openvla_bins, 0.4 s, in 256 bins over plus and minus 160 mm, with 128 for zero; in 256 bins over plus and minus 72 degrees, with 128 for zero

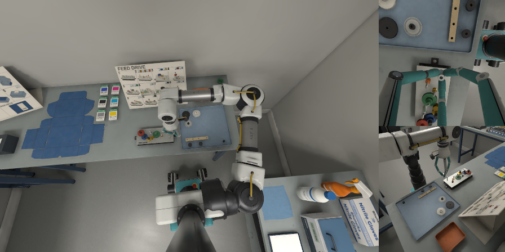R -91 40 922, 1 36 93, -32 89 -34, 9, tips 0 -11 199, 8 5 199, -11 7 199. Base. Camera 1790, 0 -36 -93

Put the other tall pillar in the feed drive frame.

113 133 133 128 128 128 0 128 128 128 128 128 128 128 128 128 128 128 128
